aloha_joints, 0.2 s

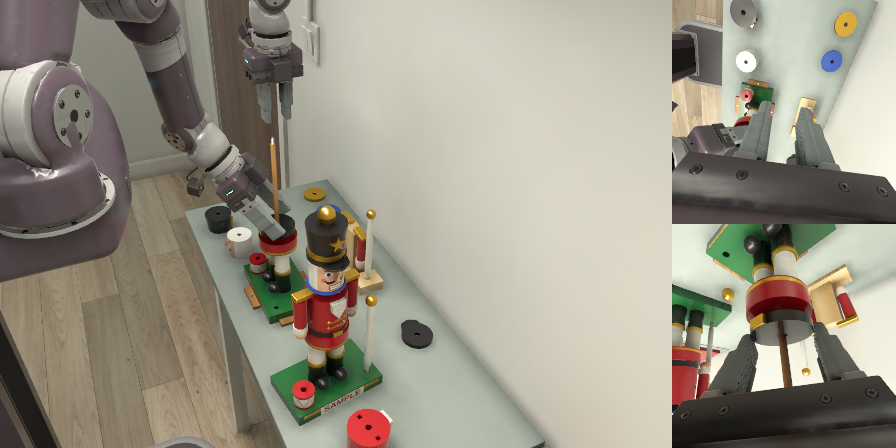R joints -53 30 74 60 -77 40 154, 384 12 170, 55 -31 -77, 49 87 0, 62. L joints -4 11 53 79 -1 36 -83, 441 163 299, 1 1 -100, 100 3 1, 29. Torso joints 923. Base. Camera 116 -797 780, 34 73 -59, 91 -42 1
[-0.078, 0.200, 0.922, 1.382, -0.019, 0.633, -1.447, 0.31, -0.932, 0.518, 1.288, 1.050, -1.350, 0.699, 2.693, 0.66, 0.923, 0.000, 0.000, 0.000]

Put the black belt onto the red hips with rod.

[-0.078, 0.199, 0.922, 1.382, -0.018, 0.633, -1.448, 0.31, -0.932, 0.558, 1.300, 1.010, -1.371, 0.691, 2.717, 0.62, 0.924, 0.000, 0.000, 0.000]
